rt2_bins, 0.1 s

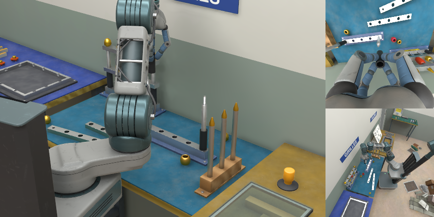R 577 27 1098, 1 0 -100, 92 40 1, 19, tips 0 -17 158, 18 0 157, 0 22 158, -20 0 157. Base. Camera -829 -721 1709, 80 40 -45, 45 -90 -1

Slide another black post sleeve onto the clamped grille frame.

0 122 129 128 128 128 138 248 128 128 128 128 128 128 128 128 128 128 128 128 128 128 128
